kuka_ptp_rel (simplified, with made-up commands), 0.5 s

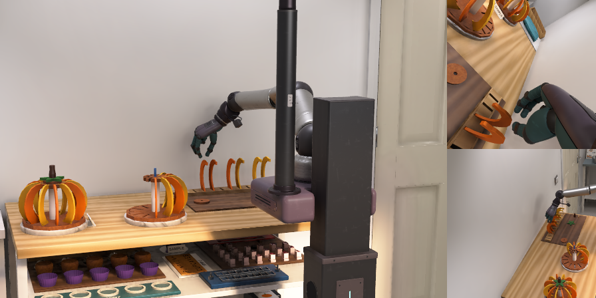R joints 17 73 53 40 -14 58 -94, 779 101 164, 35 -1 -94, 2 100 0, 14, tips 15 32 125, 24 61 125, 6 61 125, -9 40 66, -21 39 59. Torso joints 771. Base. Camera -1805 968 637, 93 -34 -17, -34 -94 0

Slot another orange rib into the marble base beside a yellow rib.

PTP_REL {A1 -0.35, A2 1.69, A3 -0.62, A4 -0.02, A5 -0.37, A6 -1.27, A7 -0.72}
GRIP(13.7)
